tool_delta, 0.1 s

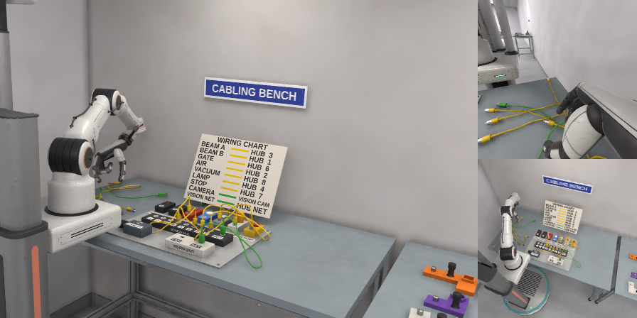R -542 582 2000, 18 86 -48, -94 0 -35, 45, tips 22 20 176, 21 112 176, 9 62 105, -14 57 94, -30 55 84. Base. Camera 671, 1 22 97, 100 -6 0

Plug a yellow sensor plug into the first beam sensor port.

R492505517497500502501t500500500i500500500m500500500r500500500l500500500 B500500500
